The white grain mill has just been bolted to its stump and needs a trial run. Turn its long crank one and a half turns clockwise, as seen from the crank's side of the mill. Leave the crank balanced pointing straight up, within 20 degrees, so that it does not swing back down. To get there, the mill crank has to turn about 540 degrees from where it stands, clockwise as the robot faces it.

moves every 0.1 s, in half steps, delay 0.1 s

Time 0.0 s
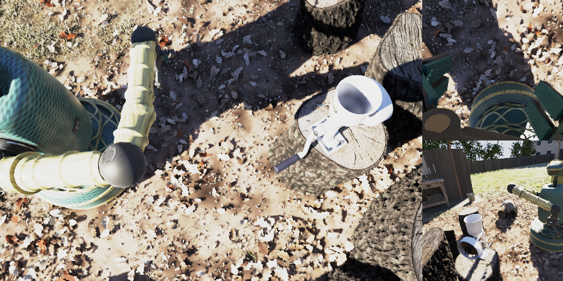C572 R424793419500600500487500401112e428702303

hold
R508500489501498497500
R523502471502496492500
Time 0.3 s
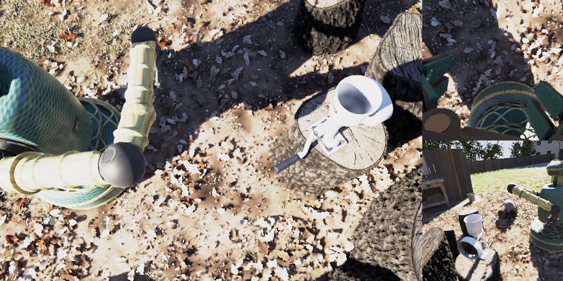C572 R425793418501600501487501401112e428702302

R538504452502492487500
R548504437502490483500
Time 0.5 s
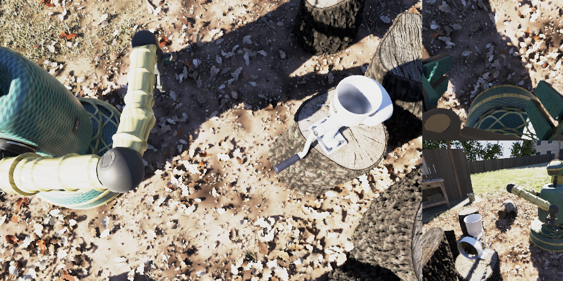C572 R427794414504600502489502401112e427702300

R557504425505488479500
R564506417505488477500
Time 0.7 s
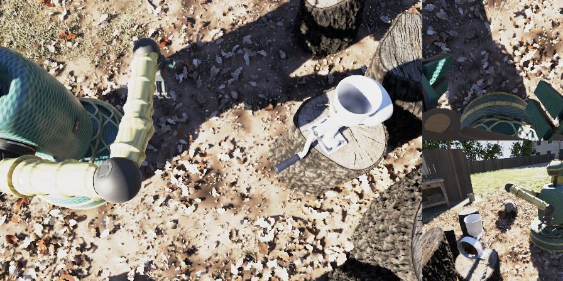C572 R433794407511599503493504400112e426701293

R565506414504488475500
R565506414503486476500
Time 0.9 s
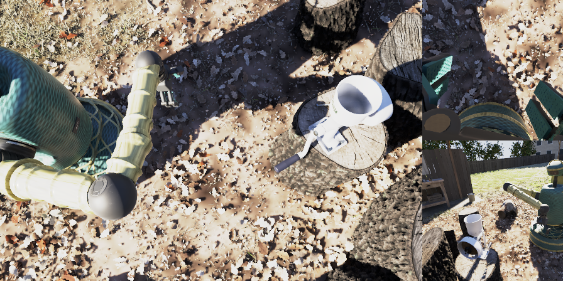C572 R442795395521597506500507400112e422701278

R566504416503486476500
R566506416504488475500
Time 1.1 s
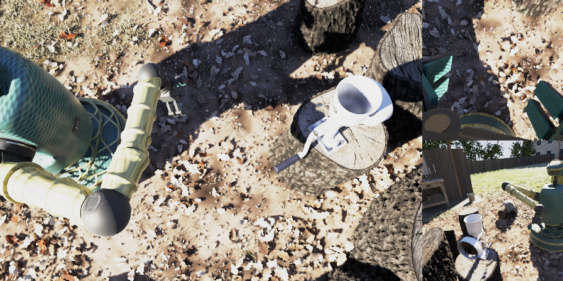C572 R447796388528596508505507400112e421701273

R563506415504488475500
R565506414505486477500e465526407
